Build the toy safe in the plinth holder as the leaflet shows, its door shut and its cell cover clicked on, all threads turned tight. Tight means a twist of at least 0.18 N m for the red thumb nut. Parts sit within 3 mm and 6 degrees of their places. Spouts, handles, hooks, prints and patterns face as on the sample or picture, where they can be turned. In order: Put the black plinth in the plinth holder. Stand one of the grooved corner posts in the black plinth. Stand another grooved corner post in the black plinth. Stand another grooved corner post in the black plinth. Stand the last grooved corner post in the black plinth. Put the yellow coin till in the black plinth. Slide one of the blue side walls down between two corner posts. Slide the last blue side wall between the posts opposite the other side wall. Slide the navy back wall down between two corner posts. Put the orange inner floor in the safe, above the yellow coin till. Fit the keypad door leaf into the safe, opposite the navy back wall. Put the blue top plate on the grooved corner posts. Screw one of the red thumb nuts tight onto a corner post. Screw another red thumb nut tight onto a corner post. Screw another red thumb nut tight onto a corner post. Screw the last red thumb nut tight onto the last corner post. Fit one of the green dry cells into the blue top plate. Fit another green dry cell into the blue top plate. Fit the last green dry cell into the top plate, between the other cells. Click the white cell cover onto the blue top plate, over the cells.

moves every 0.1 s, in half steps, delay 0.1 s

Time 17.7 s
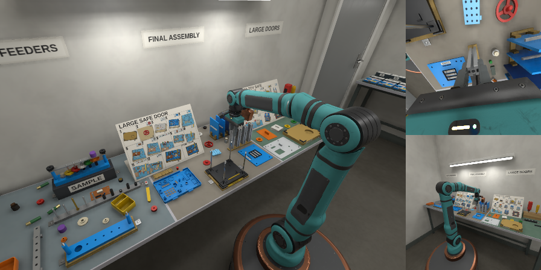C534 R546664494500600500444500583022

R501440499
R500426497
R500404494
R499384490
R497368483
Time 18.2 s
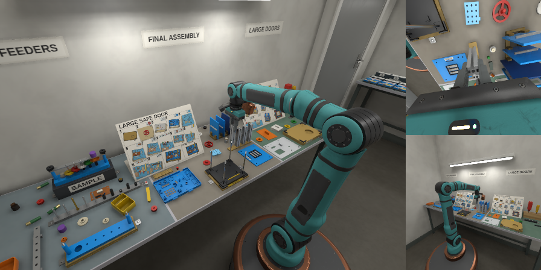C534 R546649494500600500444500583022

R496364473
R493368456
R489380438
R482410411
R477442388
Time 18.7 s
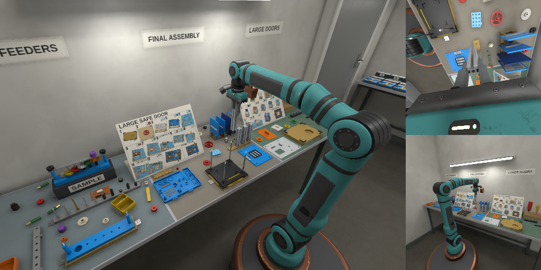C534 R545624488500600500444500583022

R474476374
R476500375
R482522405
R489534441499502501500
R495530474
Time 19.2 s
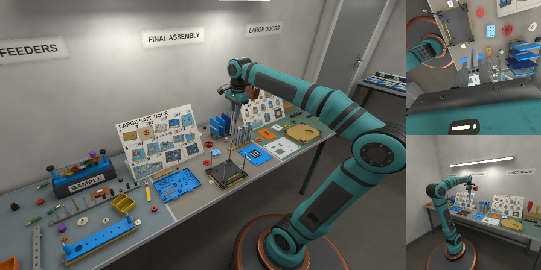C534 R540620463500600501444500583022

hold
hold
hold
hold
R500504497
R500510497
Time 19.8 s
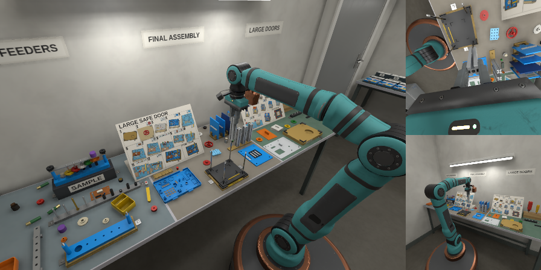C534 R539623461500600500445500584022

R500512497
R501510499
R501508499
R501508499
hold
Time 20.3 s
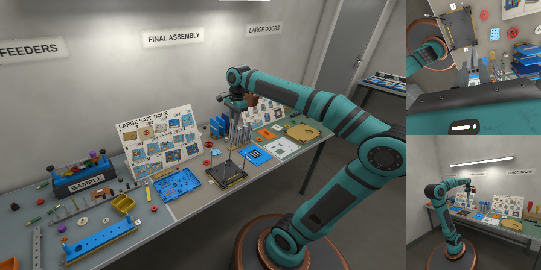C534 R539625461500600500445500584022

hold
hold
hold
R501516499
R501534499
R501556499
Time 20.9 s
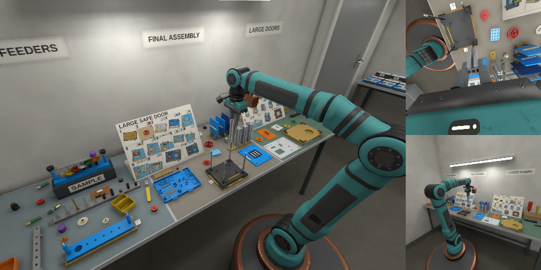C534 R539627461500600500445500584022

R501566499
R503572497
R503572497
R501574499
R501574499
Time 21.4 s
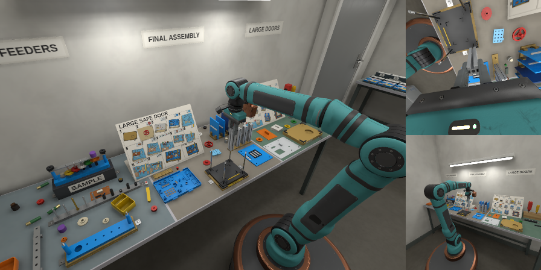C534 R539641461500600500445500584022

R501574499
R501570499
R501556499
R501540499
R501526499
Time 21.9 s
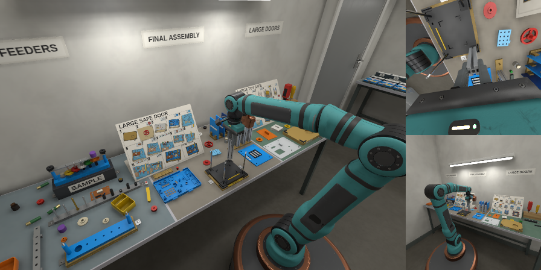C534 R539657461500600500445500584022

R501518499
R501516499
R501512499
R501508499
hold
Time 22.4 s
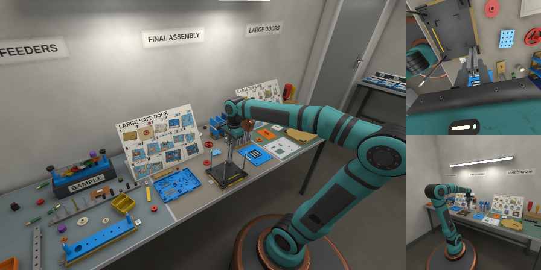C534 R539661461500600500445500584022

hold
hold
R501500499500500500513
hold
hold
hold
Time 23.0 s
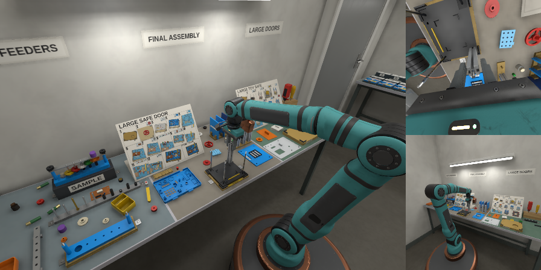C534 R539662461500600500445500584035

hold
hold
R501478499
R501458499
R501434499
R503424503
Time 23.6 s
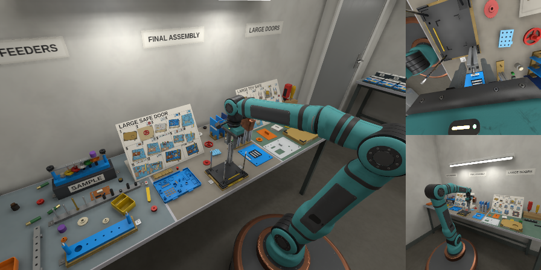C534 R539658461500600500445500584035

R512428527
R525442557
R540462589
R550478611
R557490621
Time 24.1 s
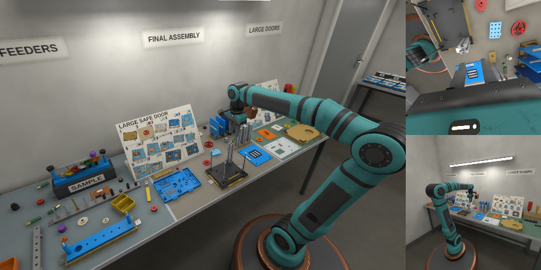C534 R544646474500600500445500584035

R558500625
R557512621
R553524611
R537536581
R522544545
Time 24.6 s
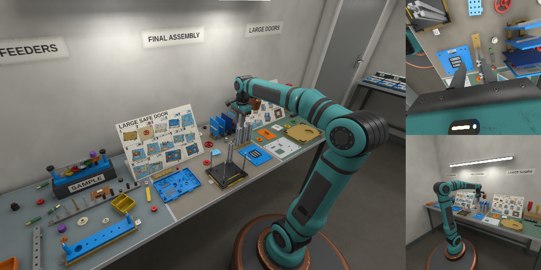C534 R554648497499600499445500584035

R508532517
hold
R501504499
hold
hold
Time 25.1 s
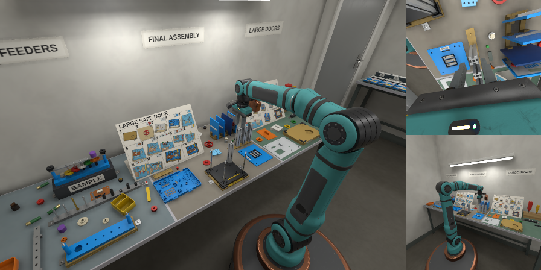C534 R556653501500600500445500584035

hold
R499512499
R499526499500498500500
R499540499
R500546500
R500542497
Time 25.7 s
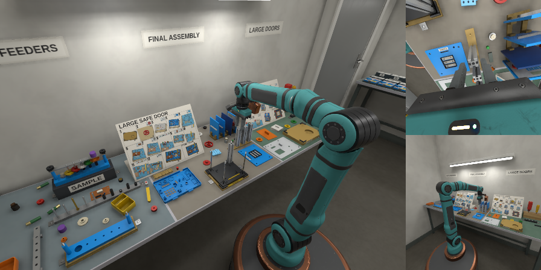C534 R556657501500600500445500583035

R501534499
hold
R501508499
hold
hold
